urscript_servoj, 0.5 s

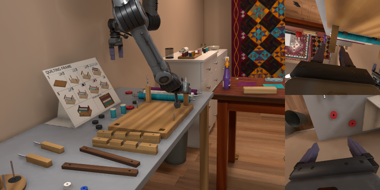R joints -1 -1 28 95 4 -94 -31, 380 -430 1037, 0 0 -100, 0 100 0, 94. L joints -26 8 -73 52 -7 24 -31, -157 -142 909, 0 -91 -41, 100 0 0, 46. Torso joints 747. Base. Camera -554 1149 1262, 42 -87 -26, -90 -42 -6
servoj([-0.0185, -0.0088, 0.4837, 1.6631, 0.0622, -1.6446, -0.5462]) # right
rq_move(0) # right
servoj([-0.4455, 0.1457, -1.2674, 0.9088, -0.1301, 0.4151, -0.5342]) # left
rq_move(131) # left
set_torso([0.747])
set_base([0.000, 0.000, 0.0000])

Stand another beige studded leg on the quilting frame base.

servoj([-0.5473, 0.4087, -1.0945, 1.2959, -0.1312, 0.1839, -0.3336]) # left
